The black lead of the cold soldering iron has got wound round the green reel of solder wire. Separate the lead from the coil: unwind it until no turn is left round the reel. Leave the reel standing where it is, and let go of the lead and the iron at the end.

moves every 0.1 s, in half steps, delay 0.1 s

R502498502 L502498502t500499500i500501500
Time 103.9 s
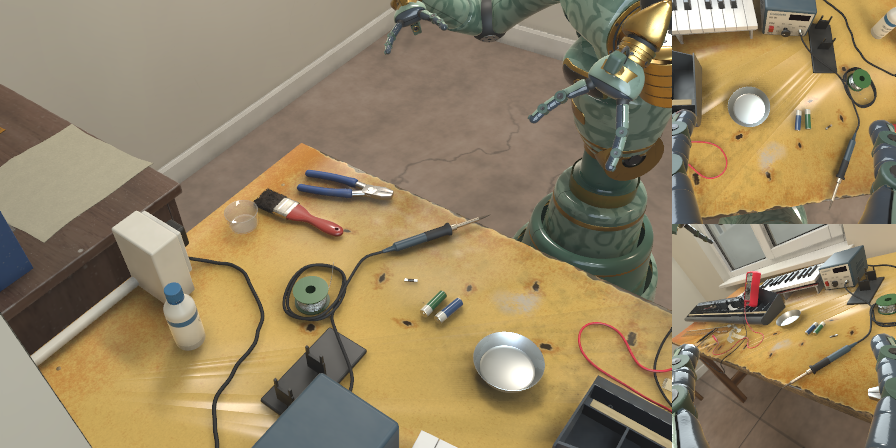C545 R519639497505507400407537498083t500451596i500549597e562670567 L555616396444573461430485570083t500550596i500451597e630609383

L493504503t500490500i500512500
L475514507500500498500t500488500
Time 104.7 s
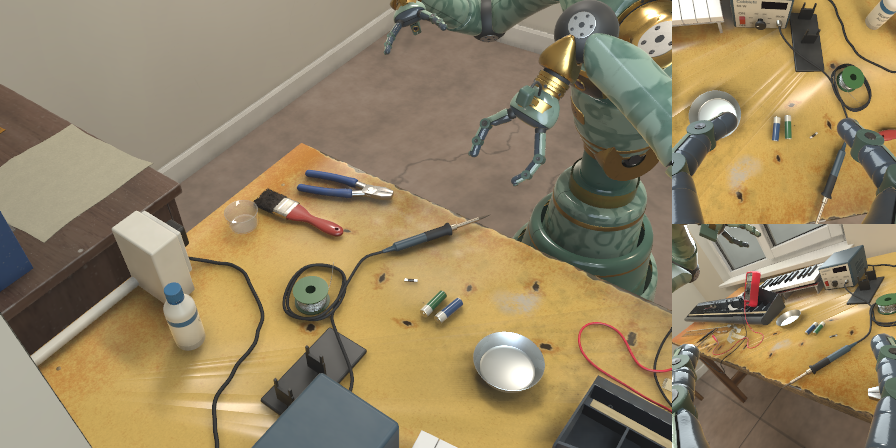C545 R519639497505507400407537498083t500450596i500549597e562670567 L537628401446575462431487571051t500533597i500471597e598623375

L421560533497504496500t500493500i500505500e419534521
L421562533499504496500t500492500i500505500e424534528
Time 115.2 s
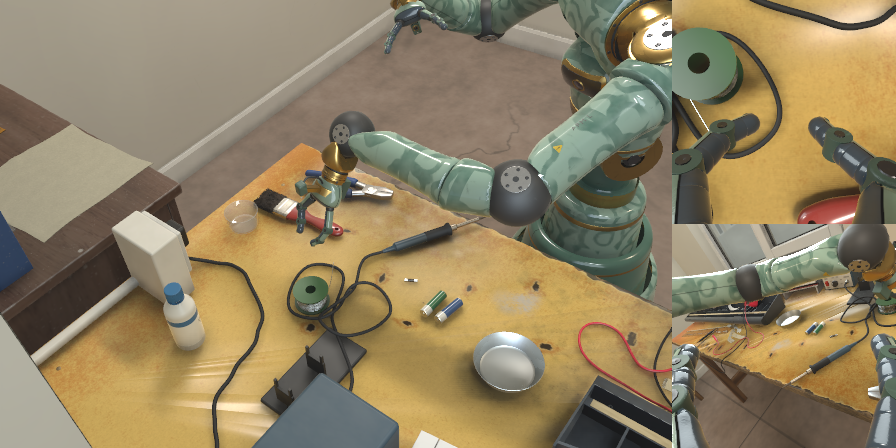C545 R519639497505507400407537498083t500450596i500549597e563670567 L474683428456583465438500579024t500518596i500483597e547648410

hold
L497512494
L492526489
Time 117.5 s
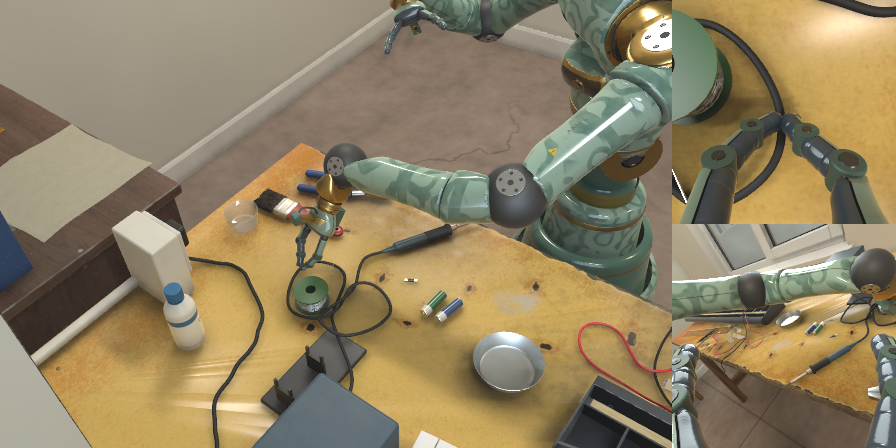C545 R519639497505507400407537498083t500450596i500549597e562670567 L471694425456583465438500579000t500503599i500494599e547651412

L506472501t500468469i500540450
L504484501i500539451
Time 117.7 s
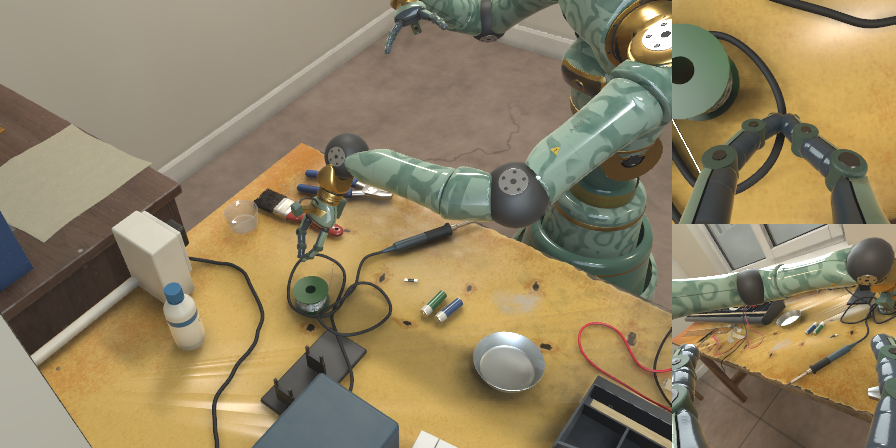C545 R519639497505507400407537498083t500450596i500549597e563670567 L472689425456583465438500579000t500503598i500496599e547650411

hold
hold
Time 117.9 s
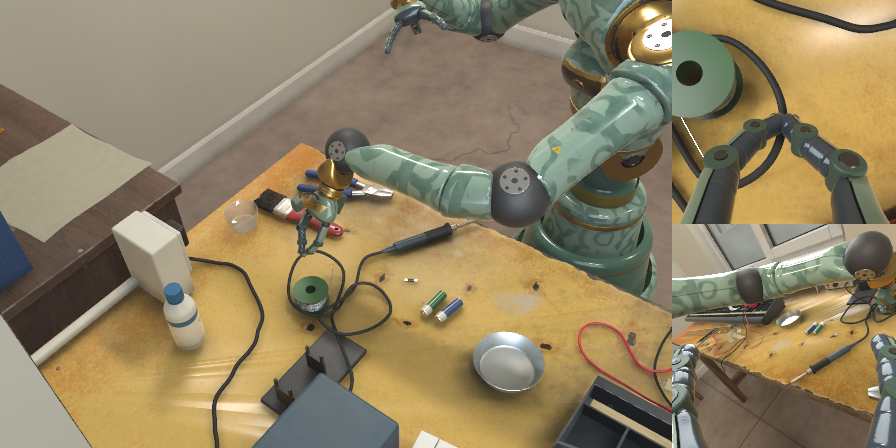C545 R519639497505507400407537498083t500450596i500549597e563670567 L472687425456583465438500579000t500503598i500497598e547649410

hold
L513484493
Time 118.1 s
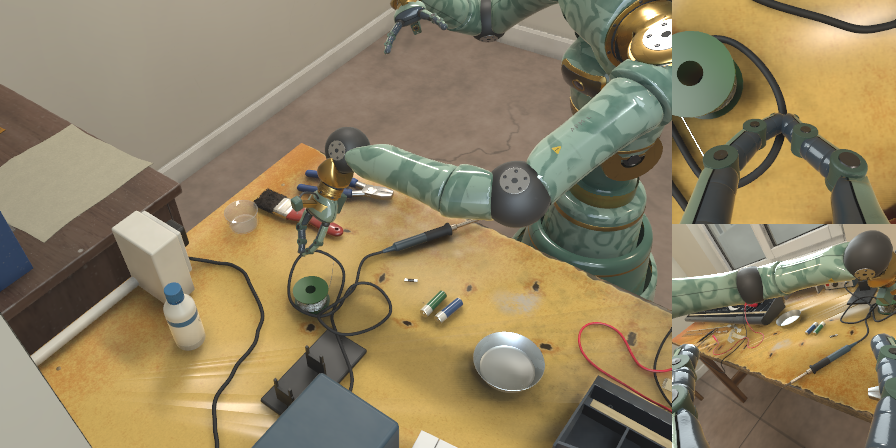C545 R519639497505507400407537498083t500450596i500549597e563670567 L472687425456583465438500579000t500503598i500497598e547649410

L524468487
L536456477502500500500
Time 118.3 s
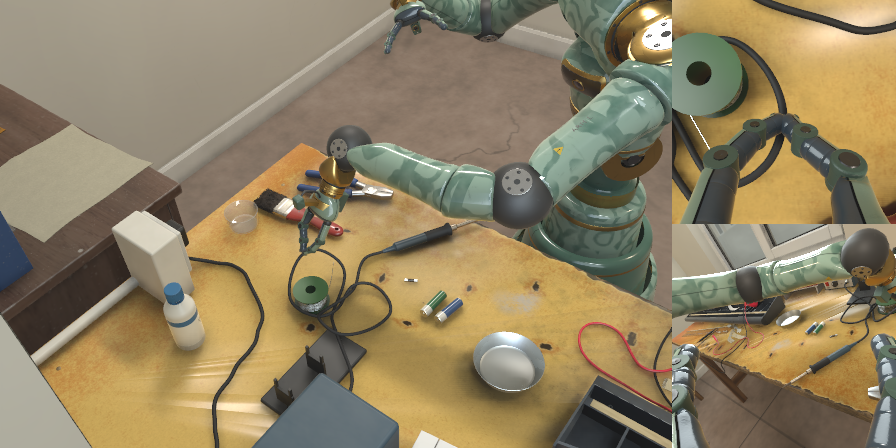C545 R519639497505507400407537498083t500450596i500549597e563670567 L473686425456583465438500579000t500503598i500497598e548649409

L543454470
L550460464
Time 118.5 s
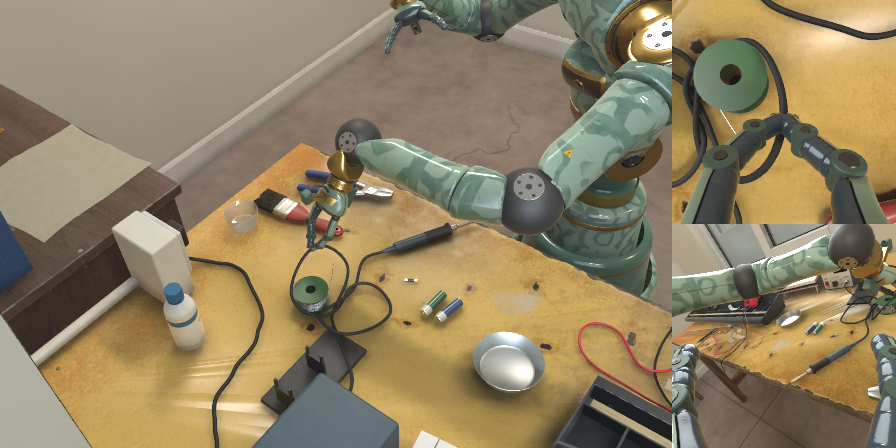C545 R519639497505507400407537498083t500450596i500549597e563670567 L477681422456583466438500579000t500502598i500497598e550647405

L553470459500500498500
L555482455
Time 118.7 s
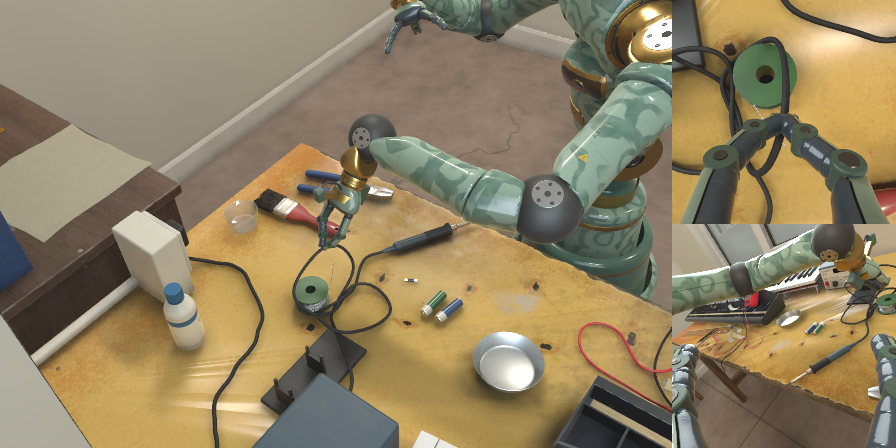C545 R519639497505507400407537498083t500450596i500549597e563670567 L483677418456583466438500579000t500502598i500497598e554646400

L554492453
L554502451502500500500t500475475
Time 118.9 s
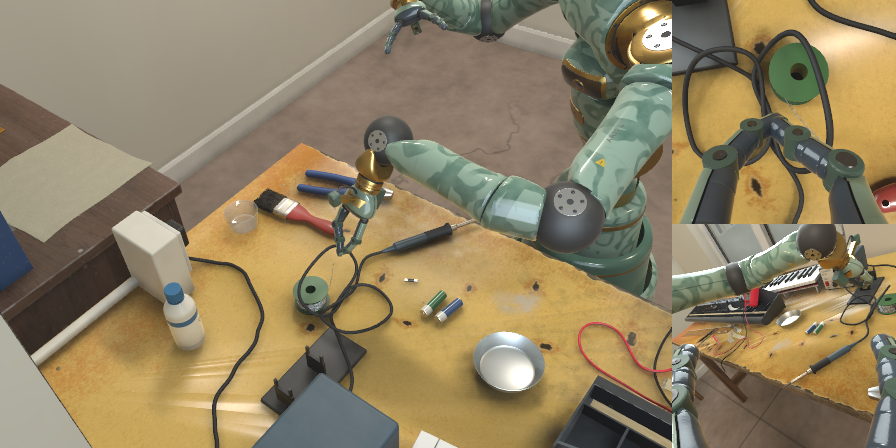C545 R519639497505507400407537498083t500450596i500549597e563670567 L488675413457583466438500579000t500497594i500495599e558645394

L554508451
L552516452
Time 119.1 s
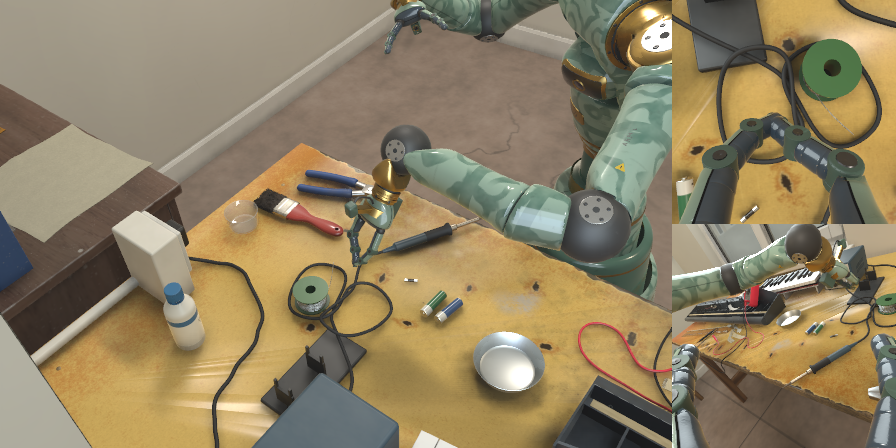C545 R519639497505507400407537498083t500450596i500549597e563670567 L494676408457584466438500579000t500497594i500495599e564644390

L550524452t500505502i500503498
L548530452
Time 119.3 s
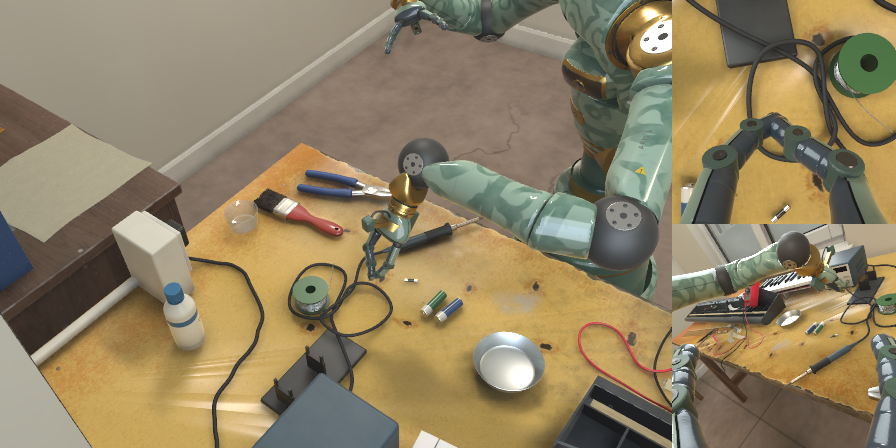C545 R519639497505507400407537498083t500450596i500549597e563670567 L499678402457584467438500579000t500497595i500495599e571643386

L544532455500500498500
L539534458t500491494i500520488
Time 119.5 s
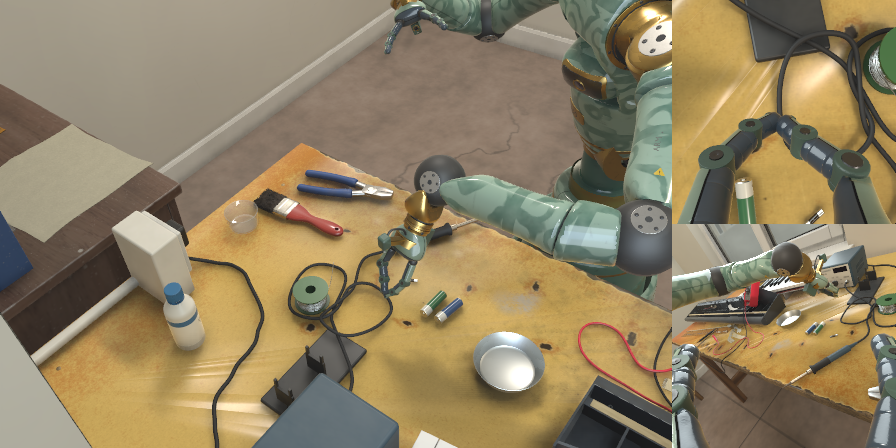C545 R519639497505507400407537498083t500450596i500549597e563670567 L504682397457584466438500579000t500502596i500494599e577642382

L534534463t500490494i500518489
L526536467502500500500t500495497i500511494
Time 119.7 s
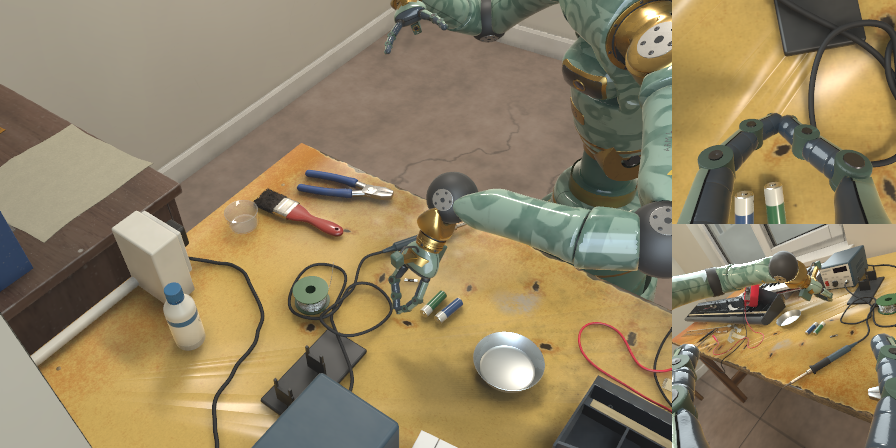C545 R519639497505507400407537498083t500450596i500549597e562670567 L508685393458584466438500579000t500501596i500495598e582641380

L519538472t500498499i500508496
L516534477t500503500i500503498
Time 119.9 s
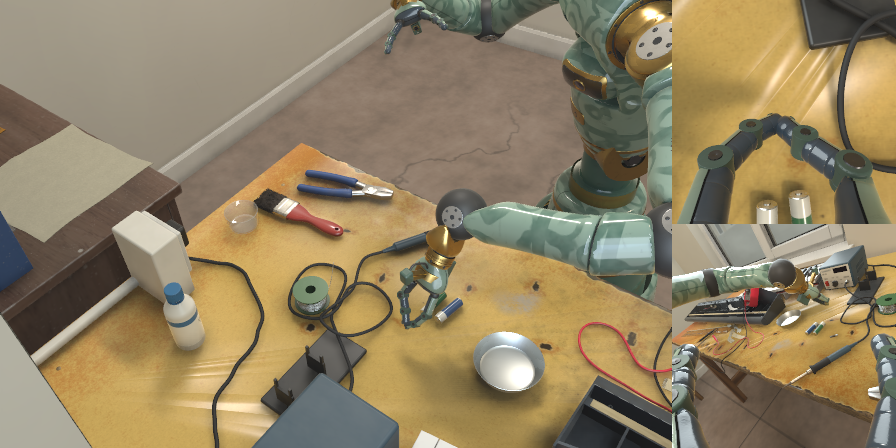C545 R519639497505507400407537498083t500450596i500549597e562670567 L510689390458585467438500579000t500501595i500495598e585640379

L513526481t500511500i500493499
L508514490t500516500i500487499
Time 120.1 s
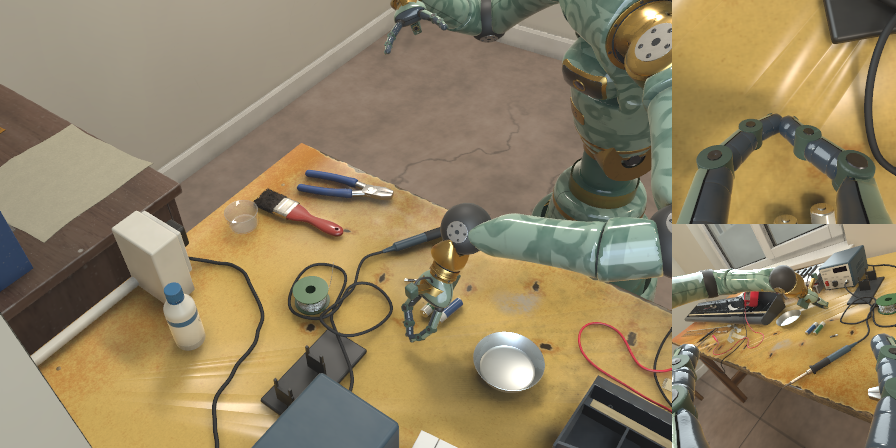C545 R519639497505507400407537498083t500450596i500549597e562670567 L512693387458585467438500579000t500503596i500495598e587641379

L504504497t500514501i500487500
hold
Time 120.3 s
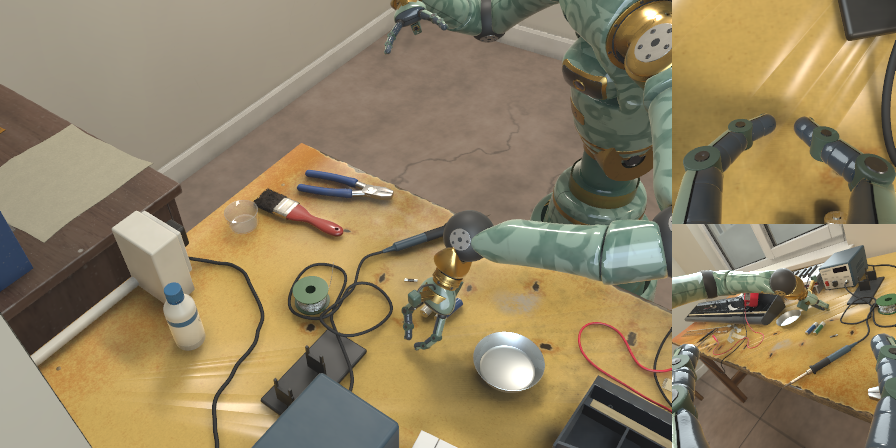C545 R519639497505507400407537498083t500450596i500549597e562670567 L512694386458585467438500579014t500513596i500488597e587641379

Lt500503500
hold
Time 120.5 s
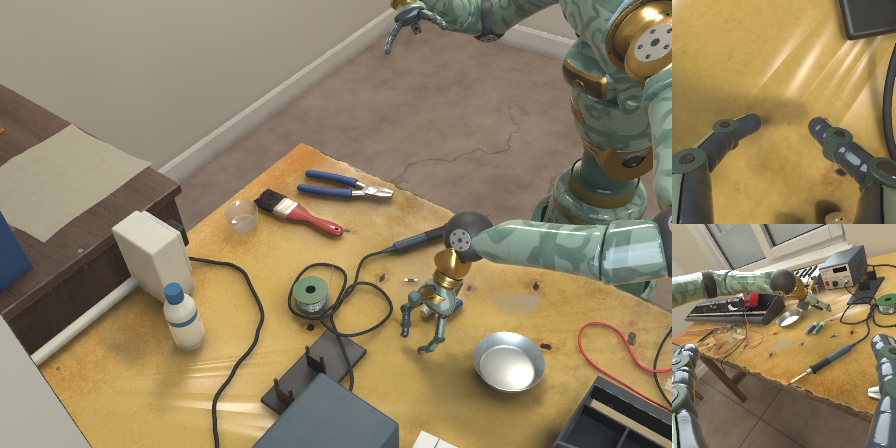C545 R519639497505507400407537498083t500450596i500549597e562670567 L512694386458585467438500579023t500518596i500484597e588641379

hold
L500498502t500499500i500501499
L501498504
hold
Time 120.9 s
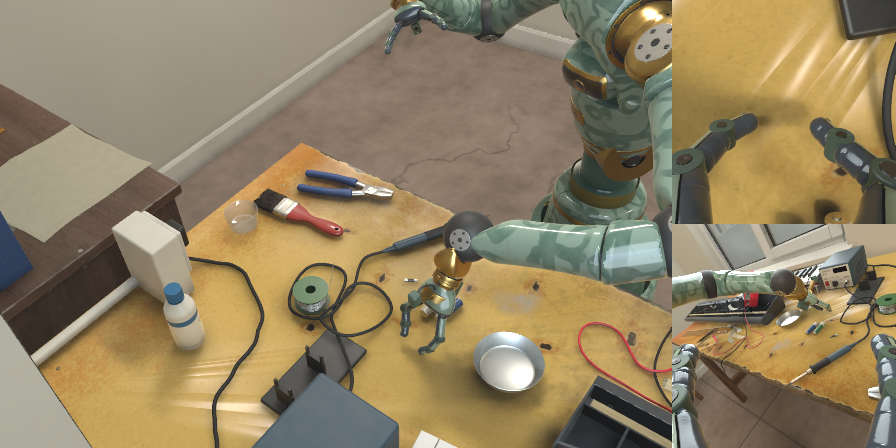C545 R519639497505507400407537498083t500450596i500549597e562670567 L512694386458585467438500579025t500518596i500482597e587641379

hold
hold
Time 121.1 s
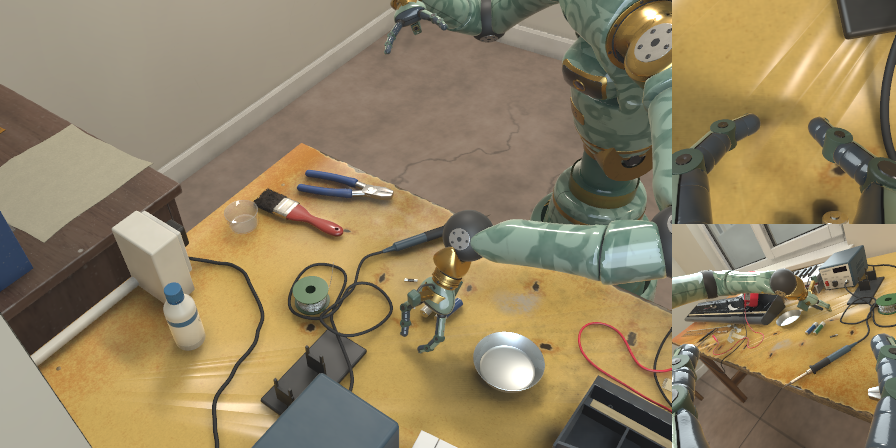C545 R519639497505507400407537498083t500450596i500549597e562670567 L512694387458585467438500579024t500518596i500483597e587641379

L502476502
L499454504
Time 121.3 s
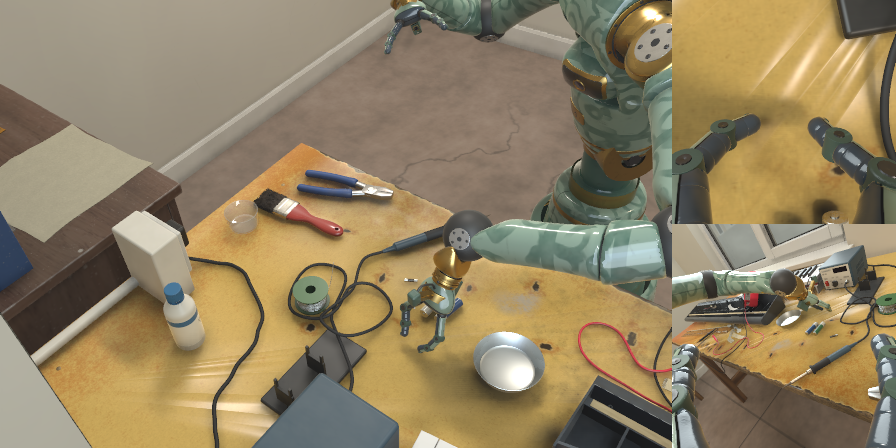C545 R519639497505507400407537498083t500450596i500549597e562670567 L512694387458585467438500579023t500517596i500483596e587641379

L487438517
L470436534
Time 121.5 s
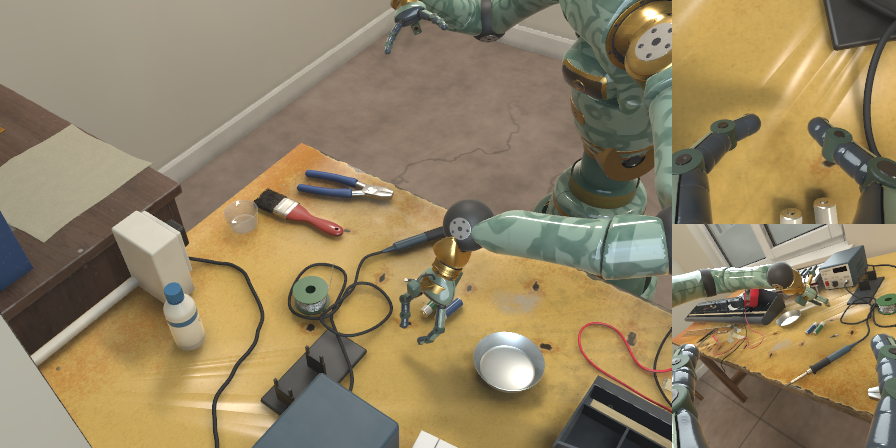C545 R519639497505507400407537498083t500450596i500549597e562670567 L512690387458585467438500579023t500517596i500483596e588639379

L450456558
L435482575498500500500
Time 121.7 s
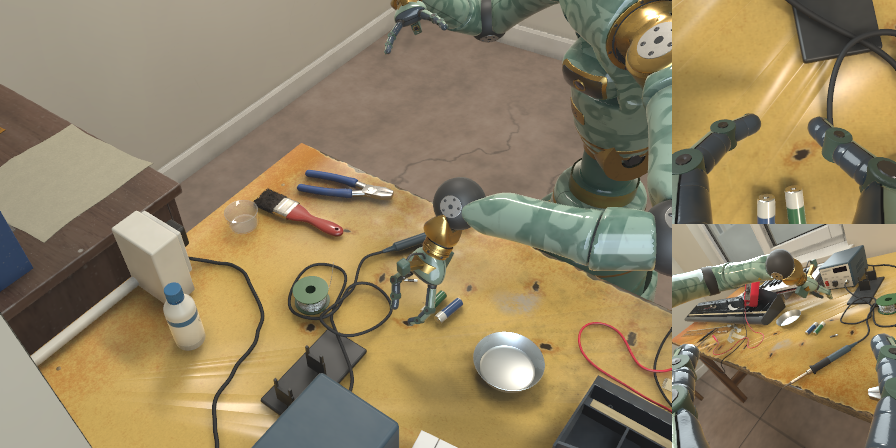C545 R519639497505507400407537498083t500450596i500549597e562670567 L508682391458585467438500579023t500517596i500483596e585639379

L426496583498500502500
L426500585498500502500
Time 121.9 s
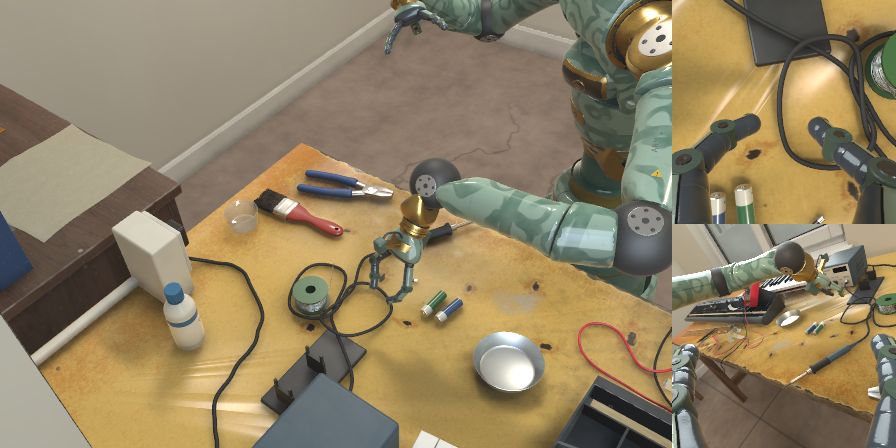C545 R519639497505507400407537498083t500450596i500549597e562670567 L502681398458584467438500579023t500517596i500483596e576643383

L426502585498500502500
L428502583
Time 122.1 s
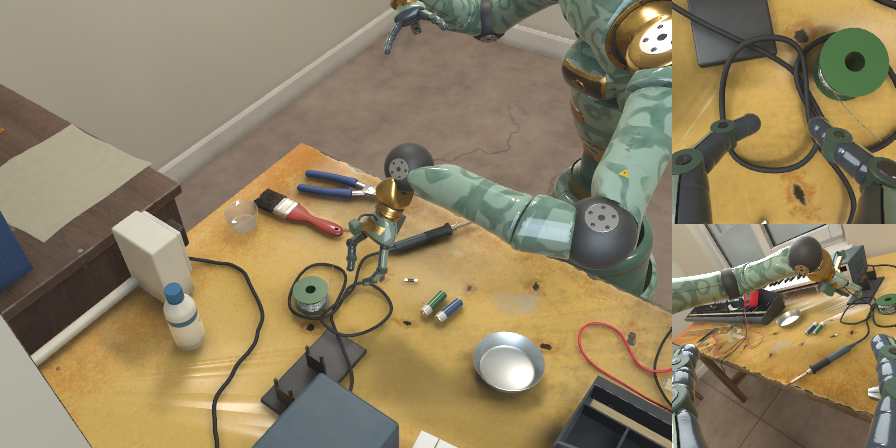C545 R519639497505507400407537498083t500450596i500549597e562670567 L492681409457584466438500579023t500517596i500483596e567646389

L431502578498500502500
L438500571
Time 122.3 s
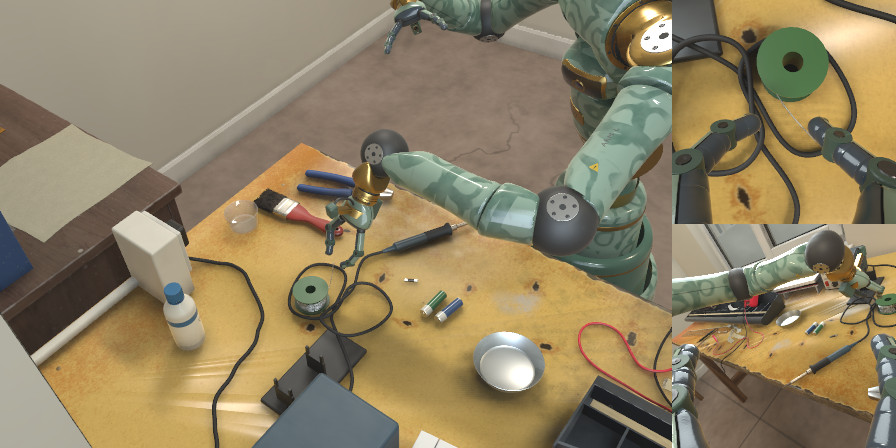C545 R519639497505507400407537498083t500450596i500549597e563670567 L486682415457584466438500579023t500517596i500483596e558648397

L453500556
L469500538
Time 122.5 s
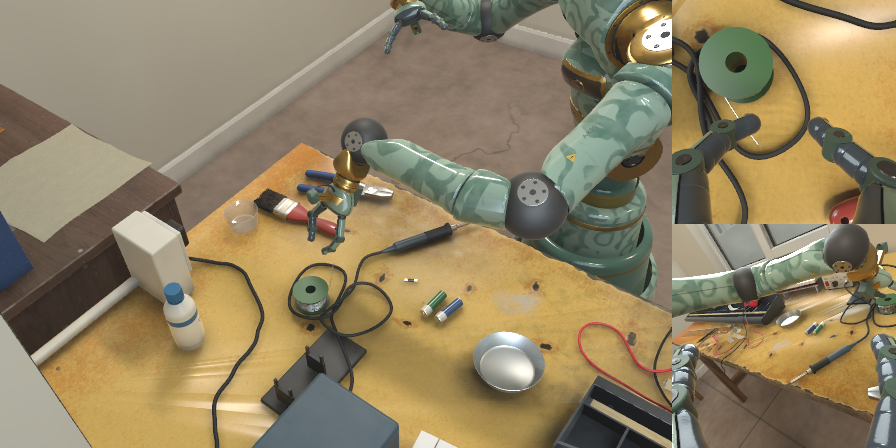C545 R519639497505507400407537498083t500450596i500549597e563670567 L479682423457583466438500579023t500517596i500483596e551649404

L485498519
L497498505
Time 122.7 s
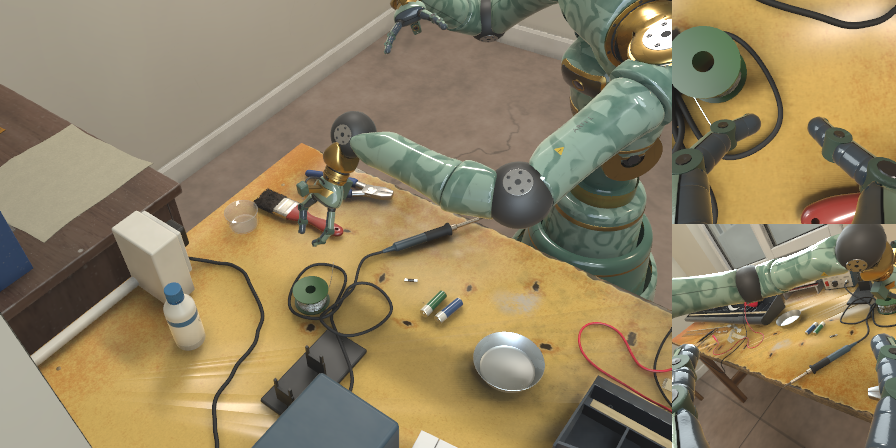C545 R519639497505507400407537498083t500450596i500549597e563670567 L475682428456583466438500579023t500517596i500483596e548649409

hold
hold
hold
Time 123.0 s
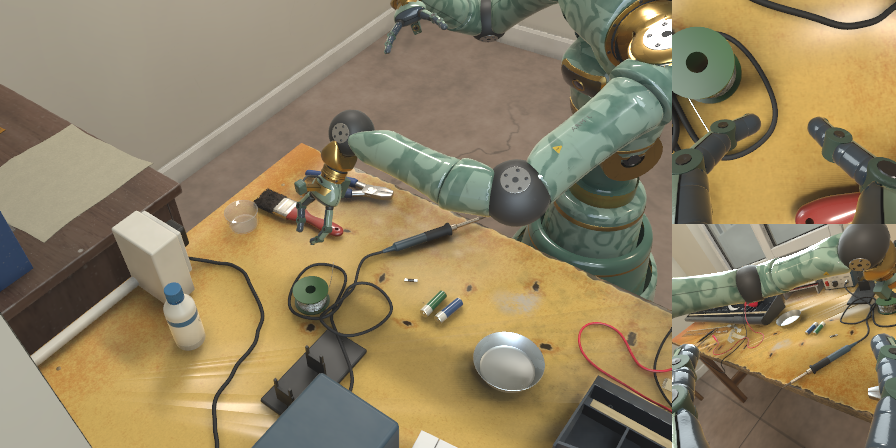C545 R519639497505507400407537498083t500450596i500549597e563670567 L474682428456583466438500579023t500517596i500483596e547648410

hold
L504500497
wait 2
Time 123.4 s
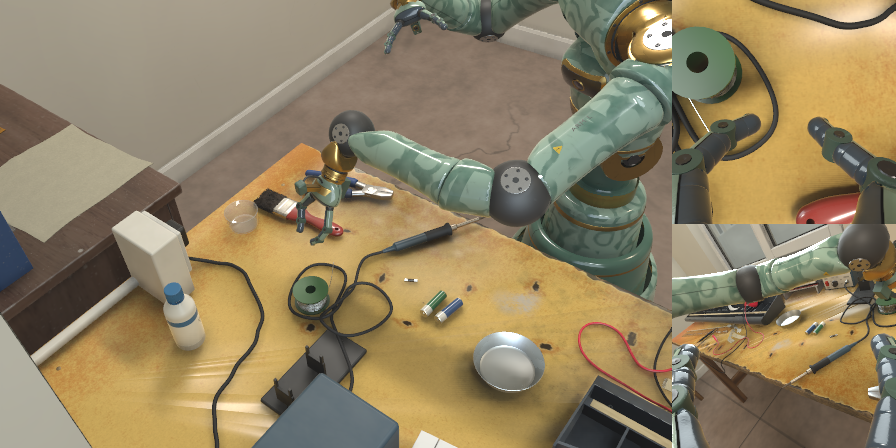C545 R519639497505507400407537498083t500450596i500549597e563670567 L474682428456583466438500579023t500517596i500483596e547648410

hold
L499512492
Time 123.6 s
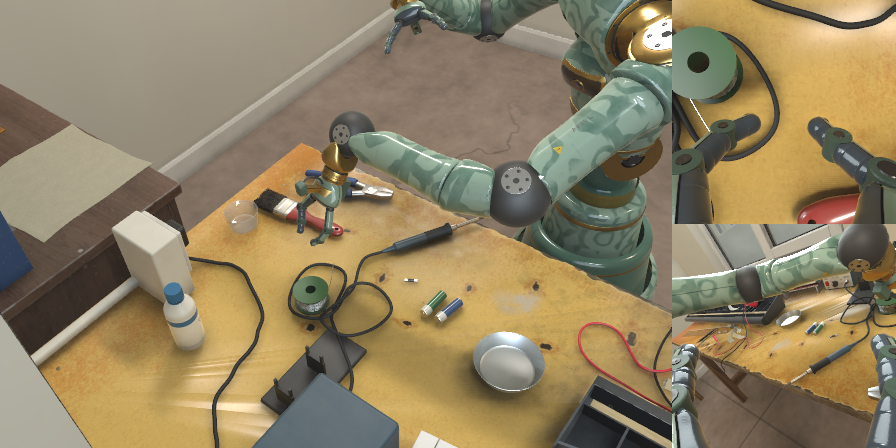C545 R519639497505507400407537498083t500450596i500549597e563670567 L474683428456583466438500579023t500517596i500483596e547648410

L493528487
L491540485
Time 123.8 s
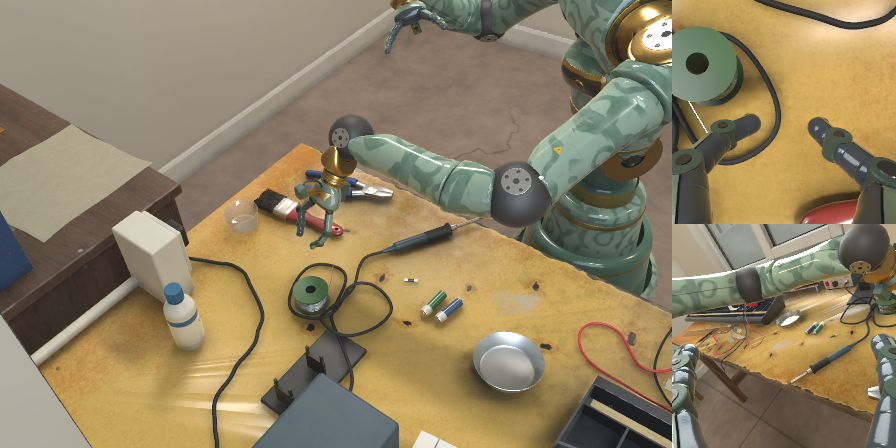C545 R519639497505507400407537498083t500450596i500549597e563670567 L474685427456583466438500579023t500517596i500483596e547649410

L489546484
L492542487
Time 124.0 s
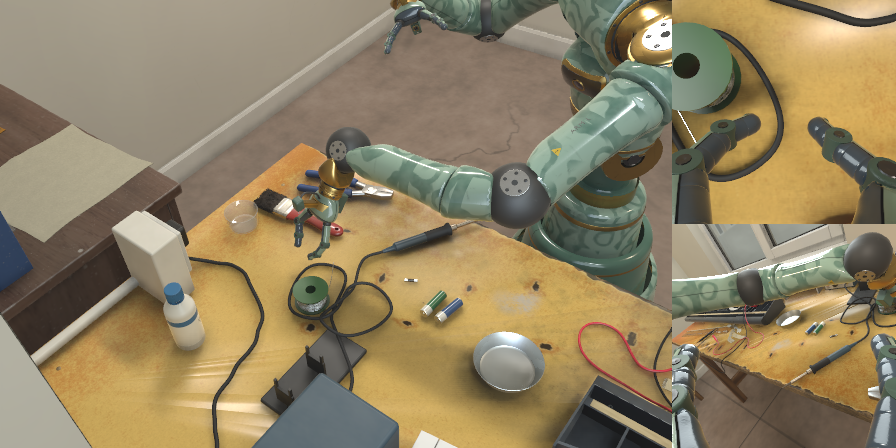C545 R519639497505507400407537498083t500450596i500549597e563670567 L472689425456583466438500579023t500517596i500483596e547650411

L497534493t500496500i500504500
L499528496
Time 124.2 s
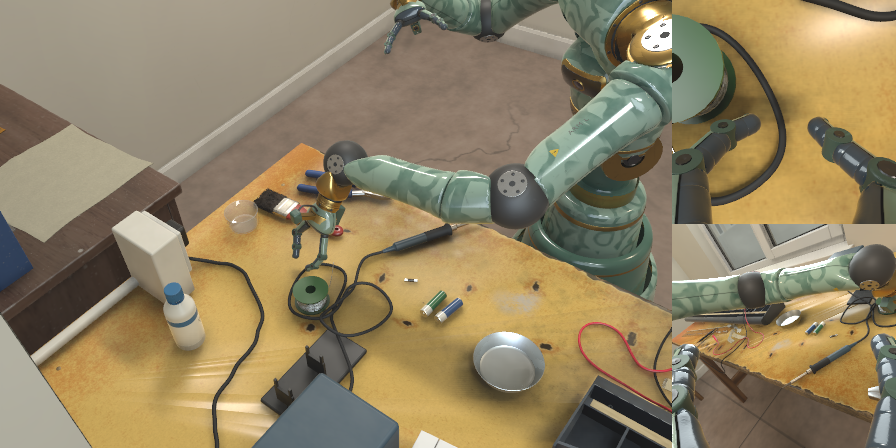C545 R519639497505507400407537498083t500450596i500549597e563670567 L471693424456583466438500579023t500517596i500483596e547652412

L502524498t500496500
Lt500496500i500504500
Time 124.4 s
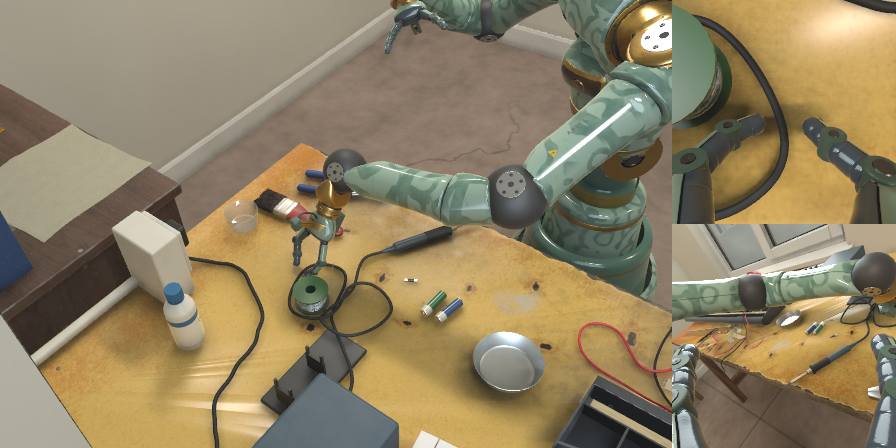C545 R519639497505507400407537498083t500450596i500549597e563670567 L471697424456583466438500579017t500514596i500486596e547653413

L504506499t500496501i500504501
Lt500496500
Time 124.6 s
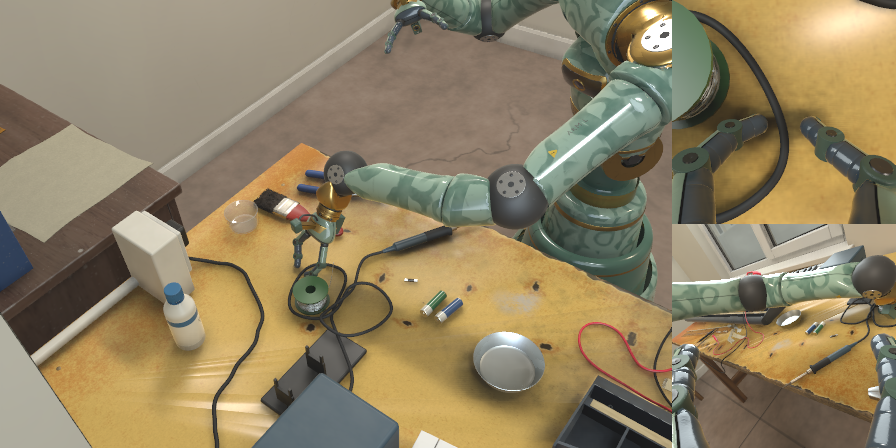C545 R519639497505507400407537498083t500450596i500549597e563670567 L471697424456583466438500579016t500513596i500487596e547653413

Lt500495500i500505500
Lt500494500i500506500
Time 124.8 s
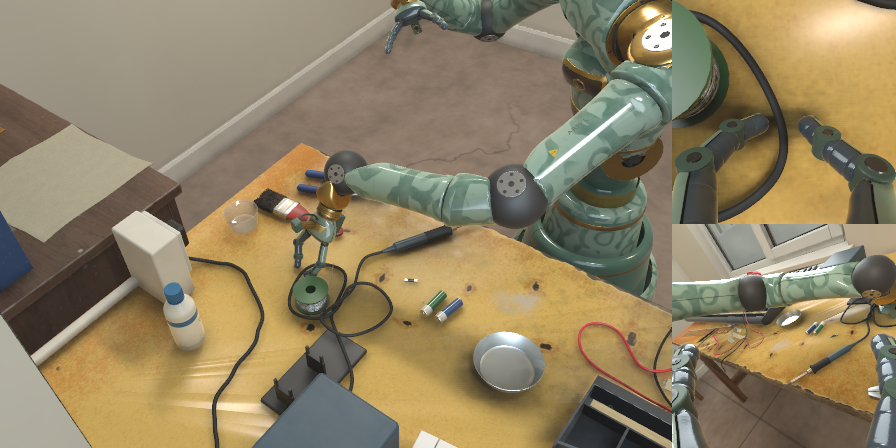C545 R519639497505507400407537498083t500450596i500549597e563670567 L471697424456583466438500579014t500512597i500487597e547653413

L502506500t500494500
Lt500494500i500506500
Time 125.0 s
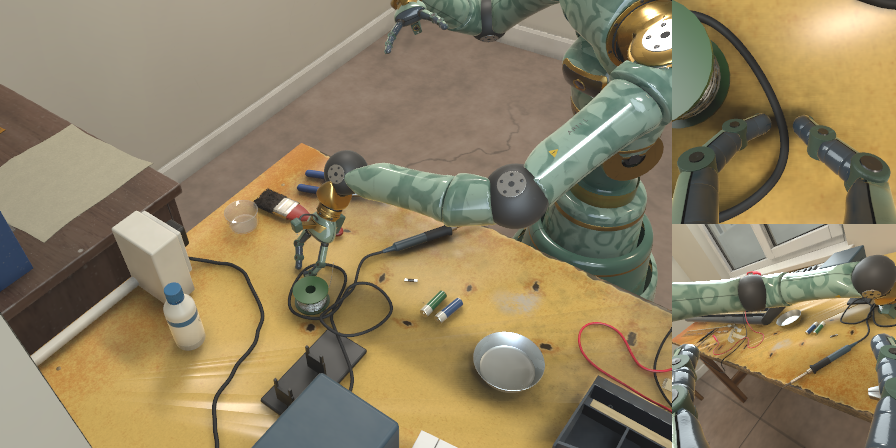C545 R519639497505507400407537498083t500450596i500549597e562670567 L471697424456583466438500579011t500510597i500488597e547653413

Lt500494500i500506500
Lt500493499i500506499
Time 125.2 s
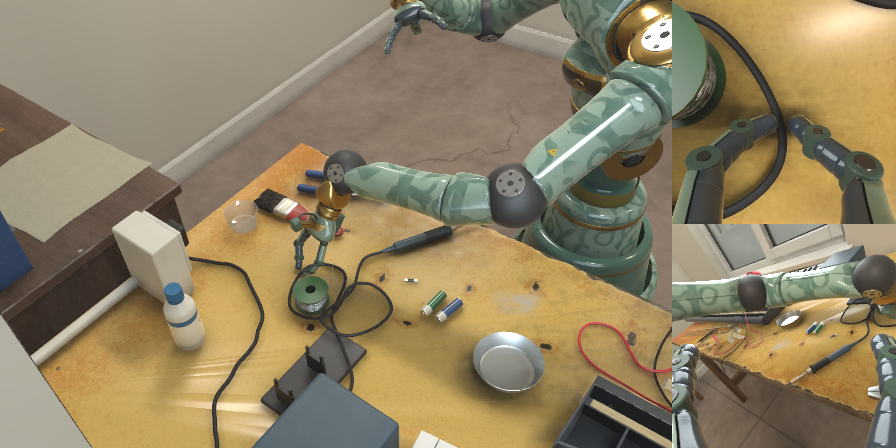C545 R519639497505507400407537498083t500450596i500549597e562670567 L471697424456583466438499579004t500507597i500492597e547653414

Lt500493499i500506500
L505506495t500492499i500506500
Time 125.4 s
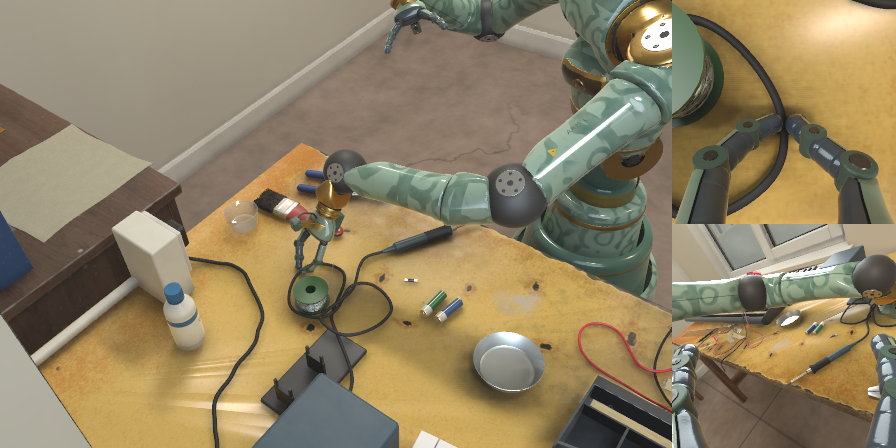C545 R519639497505507400407537498083t500450596i500549597e562670567 L471697425455583466438499579001t500506598i500494597e547653414

L507494495i500507499
L507482497t500494498i500505498
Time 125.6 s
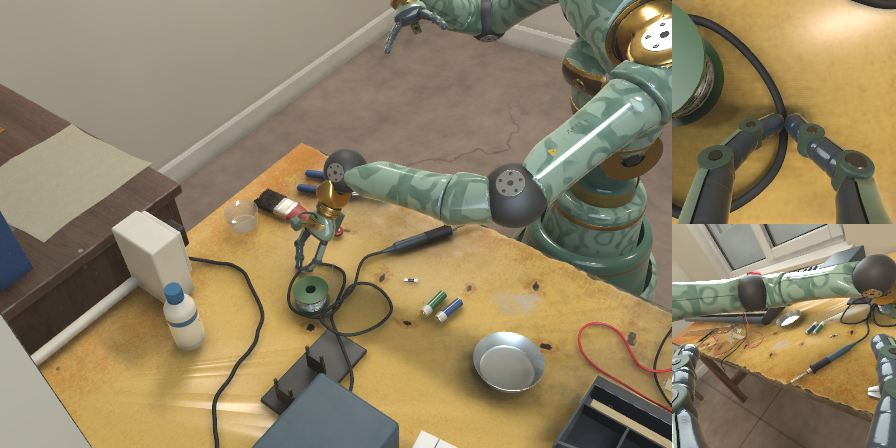C545 R519639497505507400407537498083t500450596i500549597e562670567 L471697425456583466438499579000t500506599i500495599e547653414

L506466501t500482489i500524484
L509456504t500474480i500535470
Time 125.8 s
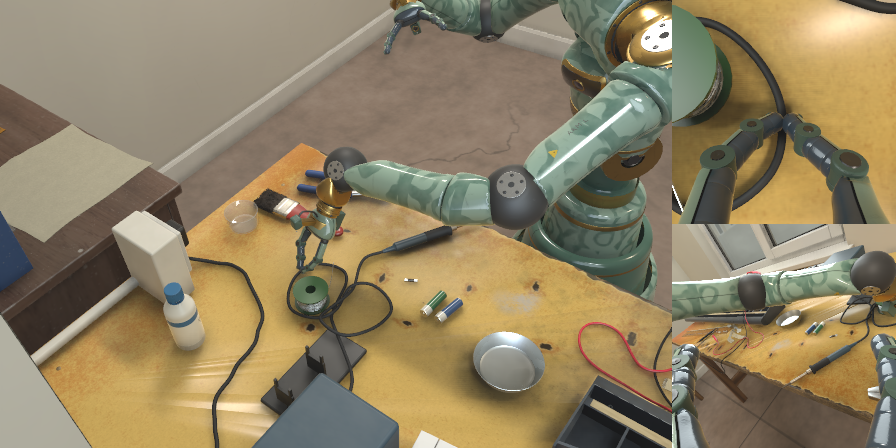C545 R519639497505507400407537498083t500450596i500549597e562670567 L471695424456583466438500579000t500504599i500495599e547652413

L509460504t500480487i500528481
L505468503t500481488i500526482
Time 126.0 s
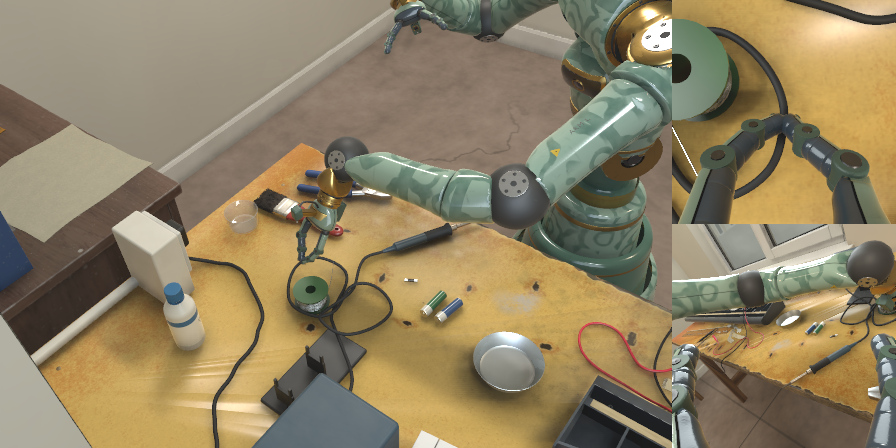C545 R519639497505507400407537498083t500450596i500549597e563670567 L472690425456583466438500579000t500503598i500497598e547651411

L502482502
hold
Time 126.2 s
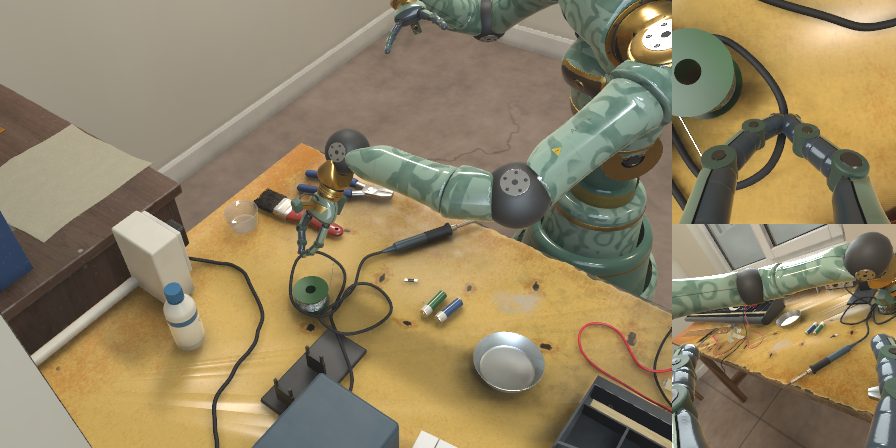C545 R519639497505507400407537498083t500450596i500549597e563670567 L472687425456583466438500579000t500503598i500496598e547650411

hold
L513484493
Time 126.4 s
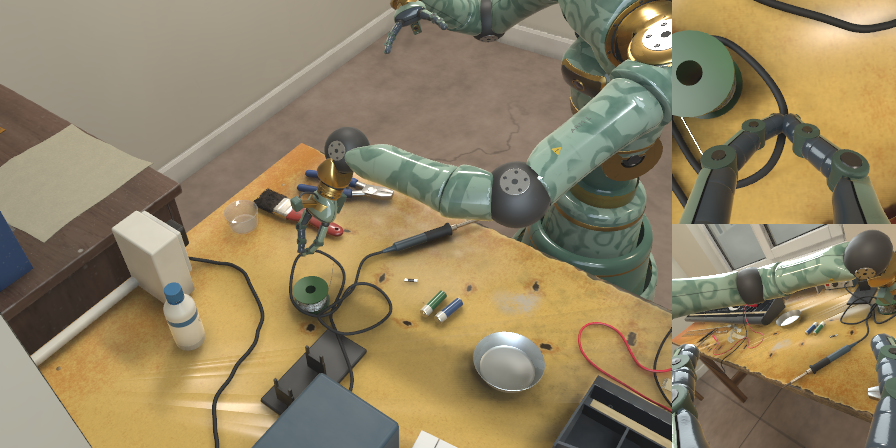C545 R519639497505507400407537498083t500450596i500549597e563670567 L472687425456583466438500579000t500503598i500496598e547649411

L524468485
L536458477
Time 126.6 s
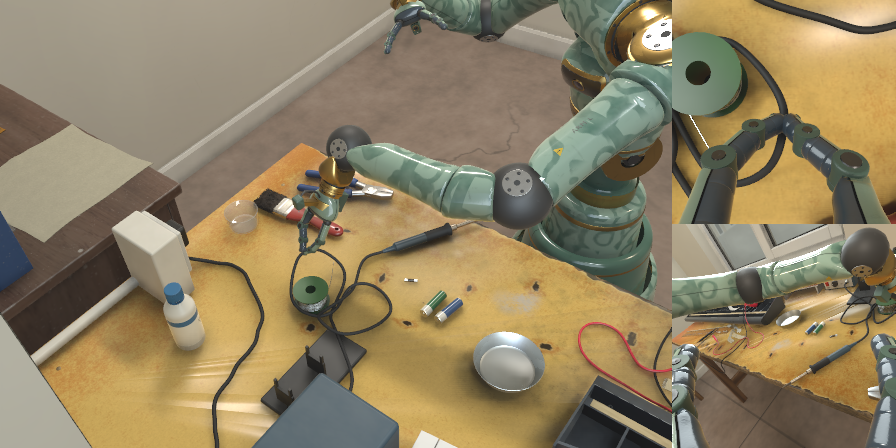C545 R519639497505507400407537498083t500450596i500549597e563670567 L473686425456583466438500579000t500503598i500496598e548649409

L543454472
L550460464
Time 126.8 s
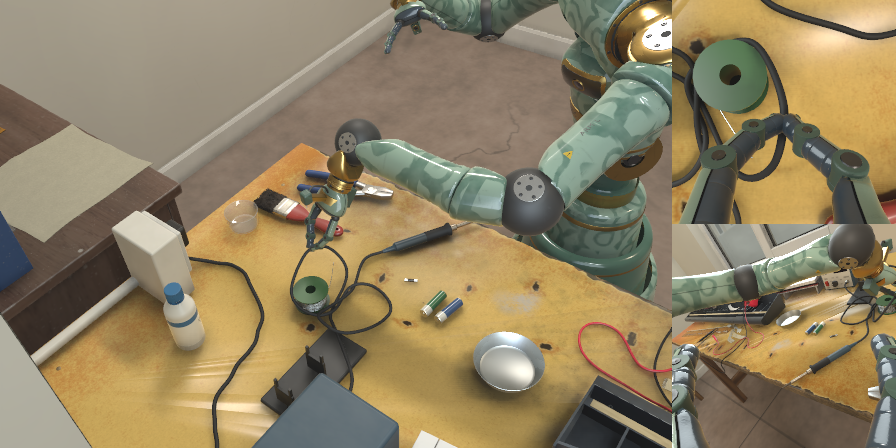C545 R519639497505507400407537498083t500450596i500549597e563670567 L477681422456583466438500579000t500503598i500496598e550648405

L553468459502500498500
L555482455
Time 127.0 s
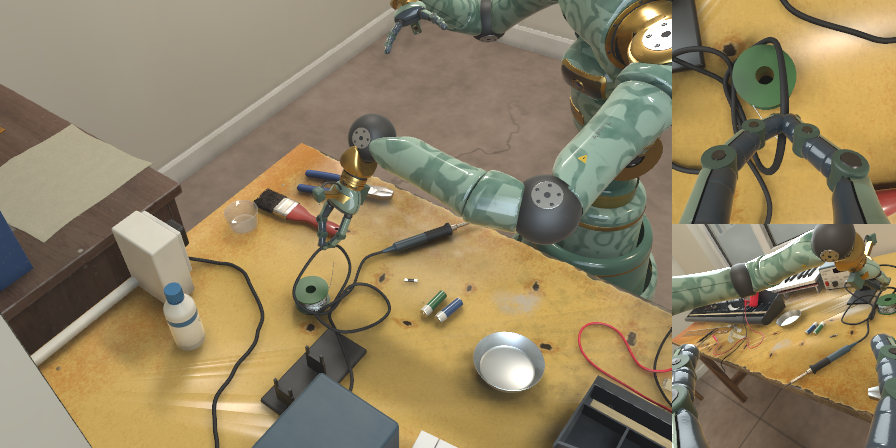C545 R519639497505507400407537498083t500450596i500549597e563670567 L483677418456583466438500579000t500503598i500496598e554646400

L554492453
L556502451
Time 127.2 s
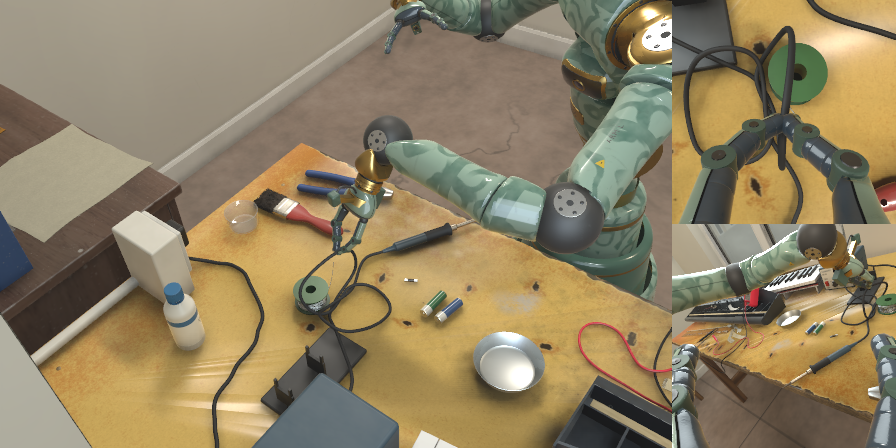C545 R519639497505507400407537498083t500450596i500549597e563670567 L488675413457584466438500579000t500503598i500496598e558645395

L554510451
L552518452
